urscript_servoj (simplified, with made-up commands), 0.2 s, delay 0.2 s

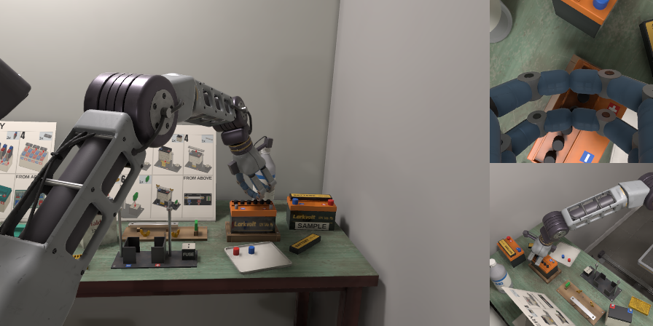R joints -64 43 60 -18 56 133, 723 680 109, 39 22 -89, 48 -88 0, 0, tips 18 -7 130, 18 6 130, -18 6 130, -18 -7 130. Torso joints 212. Camera 565 -303 454, 11 96 -25, 99 -10 4
servoj([-1.1184, 0.7583, 1.0439, -0.3190, 0.9737, 2.3165])
rq_move(255)
set_thumb([0.018, -0.007, 0.130])
set_index([0.018, 0.006, 0.130])
set_middle([-0.018, 0.006, 0.130])
set_ring([-0.018, -0.007, 0.130])
set_torso([0.212])

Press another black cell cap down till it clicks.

servoj([-1.1123, 0.7785, 1.0850, -0.3342, 0.9098, 2.3366])
set_thumb([0.018, -0.006, 0.130])
set_index([0.018, 0.003, 0.129])
set_middle([-0.018, 0.004, 0.129])
set_ring([-0.018, -0.003, 0.129])
